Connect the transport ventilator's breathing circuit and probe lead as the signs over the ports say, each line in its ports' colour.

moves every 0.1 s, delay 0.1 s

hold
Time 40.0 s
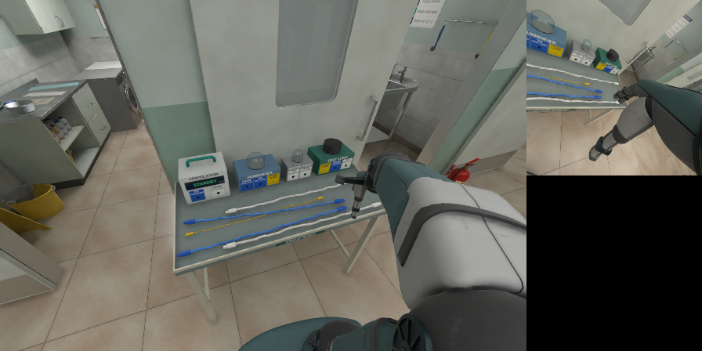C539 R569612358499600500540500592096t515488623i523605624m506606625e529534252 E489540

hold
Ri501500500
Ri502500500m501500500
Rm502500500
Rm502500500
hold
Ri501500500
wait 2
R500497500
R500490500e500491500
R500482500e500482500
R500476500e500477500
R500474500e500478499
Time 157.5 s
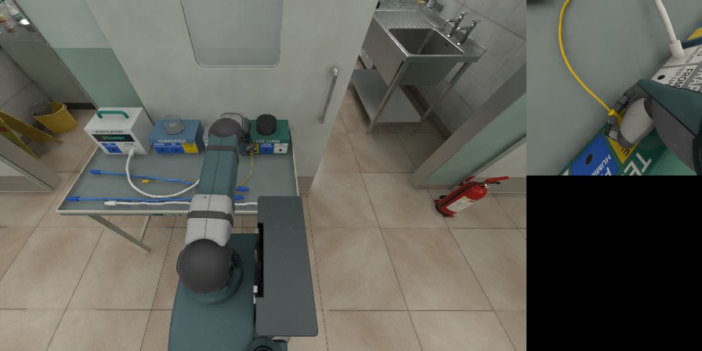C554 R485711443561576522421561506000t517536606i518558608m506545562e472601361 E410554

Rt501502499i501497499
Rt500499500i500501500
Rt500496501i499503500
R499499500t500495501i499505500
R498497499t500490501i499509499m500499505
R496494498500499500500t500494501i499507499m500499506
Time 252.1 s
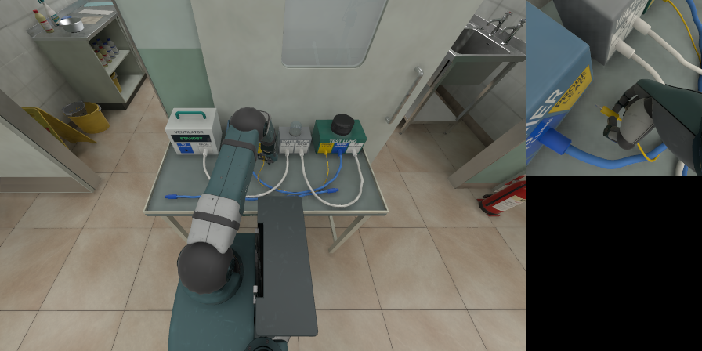C554 R499711429443580519582557501001t518534606i519556607m507545563e489588356 E410554

R500502511499504501500
R500503512499504501500
R500502513499503501500
R500501512
R500500510500501500500
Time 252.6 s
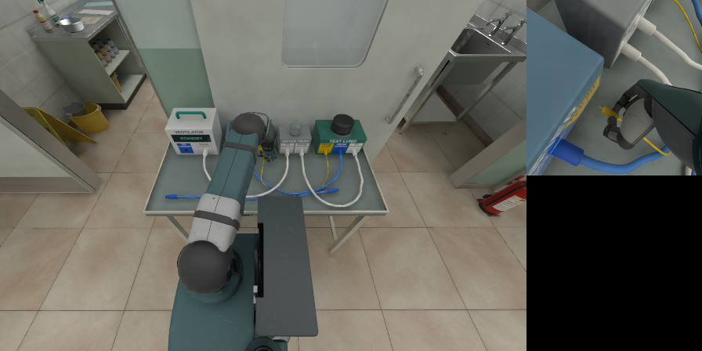C554 R499712435443580521581559495001t517534606i519556607m507545563e489593358 E410554

R500500507
R500500505
R500500504
R500500504
R500500503
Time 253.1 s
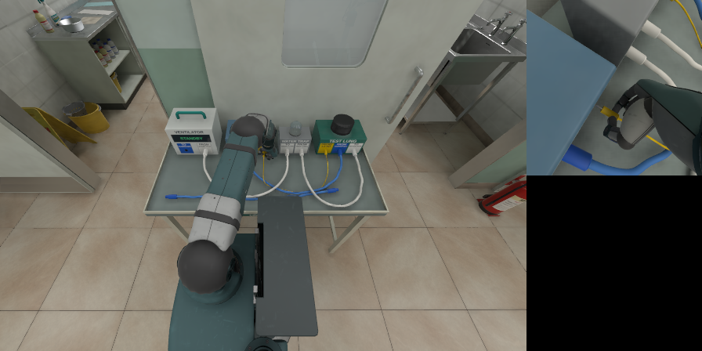C554 R499712438443580521581559494001t517534606i519556607m507545563e488597359 E410554

R500500503
R500500503
hold
hold
hold
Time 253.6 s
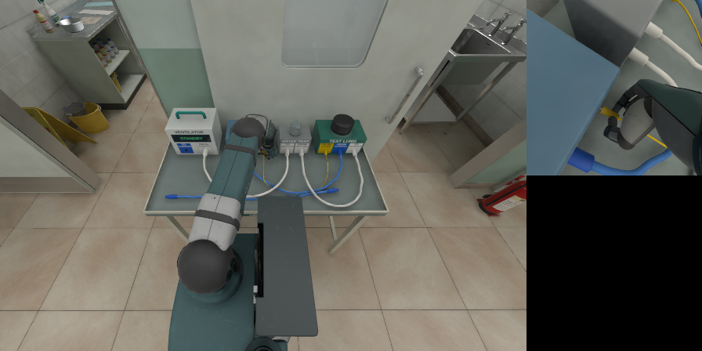C554 R499712439443580521581559494001t517534606i519556607m507545563e488598359 E410554

R499498504t502514493i503486491
R499497506t503516491i504484489
R500497507t503518491i504483489
R500498508500499500500
R500498508t503517491
R499498509
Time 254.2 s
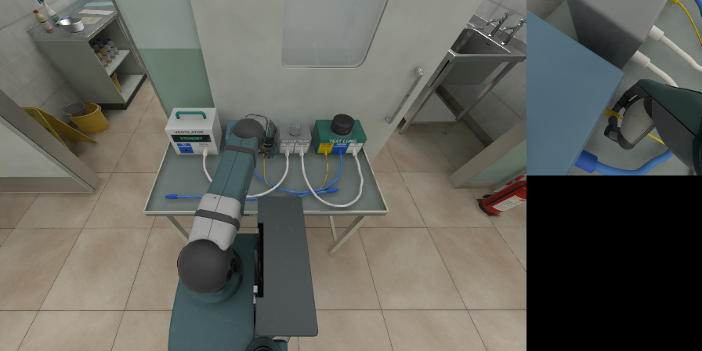C554 R499711441443580521581559494000t516536606i519556608m507545563e488599359 E410554

hold
hold
hold
hold
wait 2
R500499502t504514492i504484489
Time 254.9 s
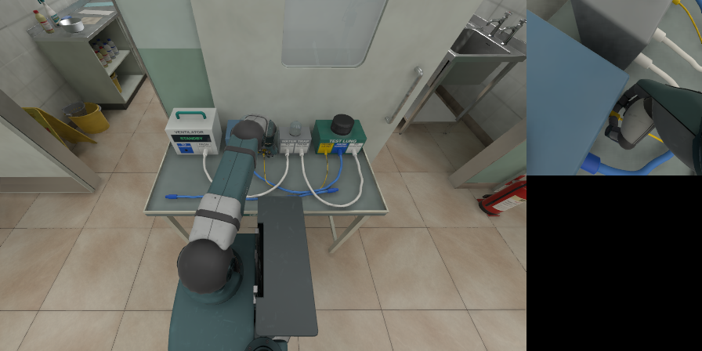C554 R498711442443580521581559494000t516536606i519556608m507545563e488601360 E410554

R500499499t504513494i503485491
R500500498t503512494i503486491
Rt503511495i503487492
R500500499500500500500
Rt502511495
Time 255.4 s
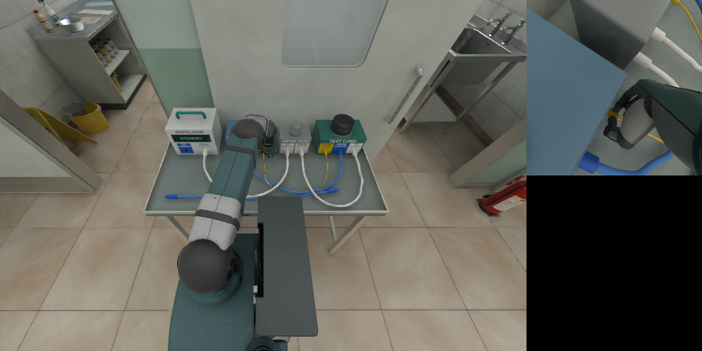C554 R499712441443580521581559495001t517535606i519556608m507545563e488600359 E410554

Ri503488493
Rt501510495
Rt501508496i502491495
Rt501503499i501497499
Rt500499500i500501500
R500499499t500497500i499503500
R501498499t500495499i499505499
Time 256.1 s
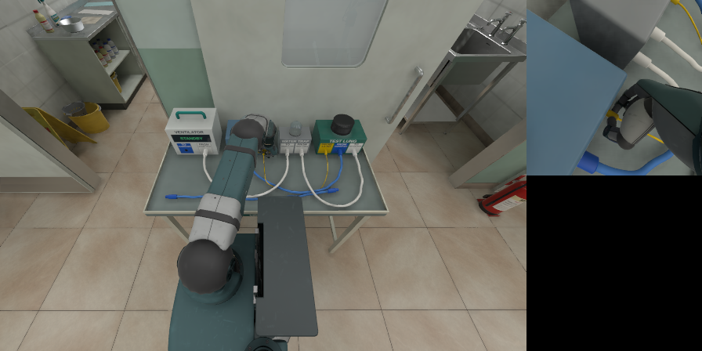C554 R499712441443580521581559495003t518533607i519557609m507545563e488600359 E410554

R502497499t499491500i498511499m500499505
R504494498500501500500t500495500i499509499m500498507
R507489496t500498500i500505500m500498508
R510483493500502500500m500500506
R510479486500503500500t500501500i500499500m500501504
